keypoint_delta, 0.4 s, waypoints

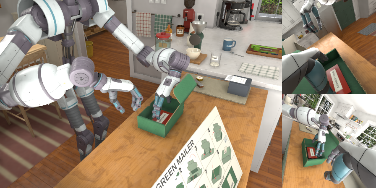R -65 522 748, 19 98 4, 94 -19 28, 30, tips 21 33 153, 30 83 154, 6 84 154. L 99 645 912, -2 100 -3, 52 3 86, 119, tips 21 20 149, 30 -134 152, 6 -136 151. Base. Camera 725, -1 52 85, 100 2 0

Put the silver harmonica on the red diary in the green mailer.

R500500500504499501496501499t500500500i500500500m500500500 L501451500499501501498501501t500500500i500495497m500500499 B500500500
